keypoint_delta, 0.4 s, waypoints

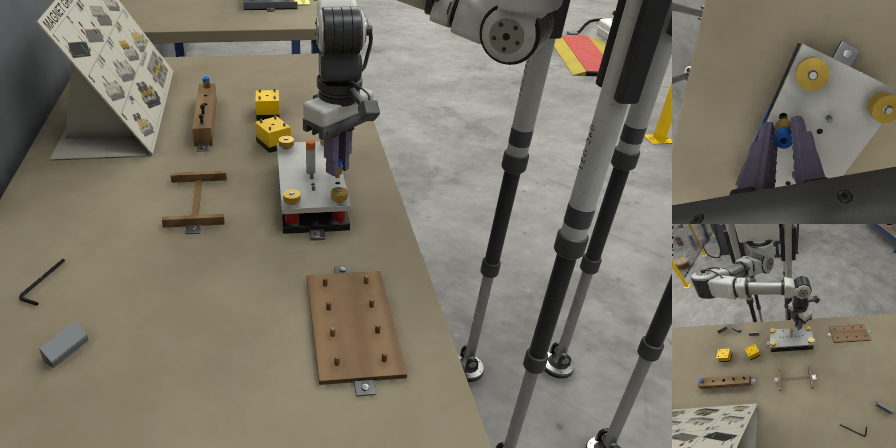R 12 523 900, 0 100 0, -72 0 -69, 15. Base. Camera 608, 1 58 81, 100 -2 0

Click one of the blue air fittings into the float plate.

R500508500489500491510501511 B500500500
